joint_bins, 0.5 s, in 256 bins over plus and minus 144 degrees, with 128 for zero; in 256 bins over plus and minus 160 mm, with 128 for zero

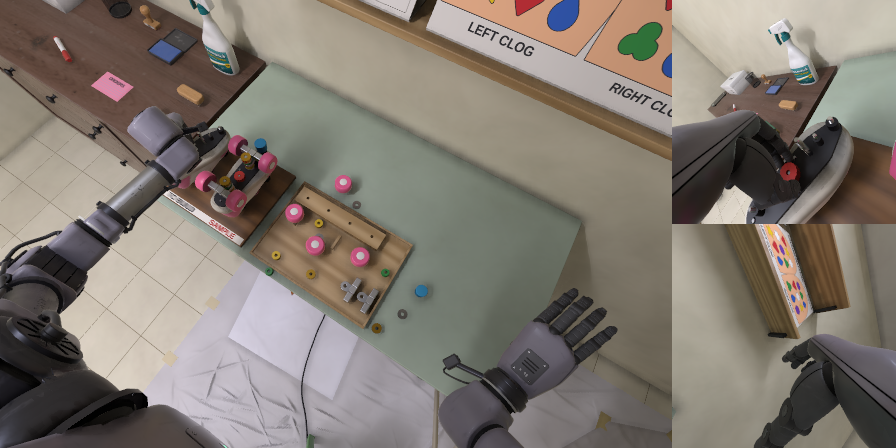R joints -26 0 136 123 21 -151, 444 -256 299, 75 -49 -44, 58 16 80, 96, tips 15 -12 123, 26 105 124, 5 106 125, -16 106 122, -40 102 103. L joints -6 45 90 12 -67 69, 419 620 143, 1 -1 -100, -51 -86 1, 24, tips 15 -22 124, 22 -61 126, 5 -61 125, -12 -42 57, -28 -39 52. Torso joints 602. Base. Head 33 69. Camera 207 30 869, 30 20 -93, 54 -84 0

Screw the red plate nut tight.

128 128 128 128 128 128 255 128 128 128 128 128 128 128 128 128 128 128 128 128 128 128 135 122 123 120 117 139 95 128 130 128 129 121 128 128 121 129 128 129 135 128 129 134 128 128 128 128 128 128
